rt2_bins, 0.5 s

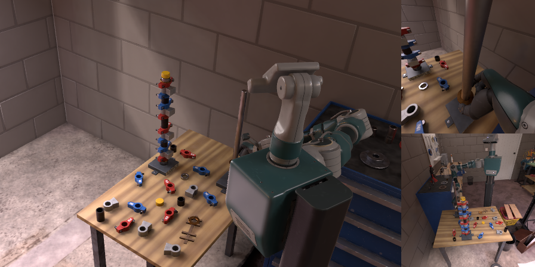R 565 -292 125, 27 43 -86, 85 -53 0, 24, tips 14 19 124, 15 71 125, 6 45 62, -10 43 55, -22 42 51. Base. Camera -543 656 1248, 68 -47 -57, -53 -85 6

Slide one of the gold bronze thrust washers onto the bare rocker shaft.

0 128 128 75 129 127 117 232 128 128 128 128 128 128 128 128 128 128 128 128 128 128 128 128 128 128
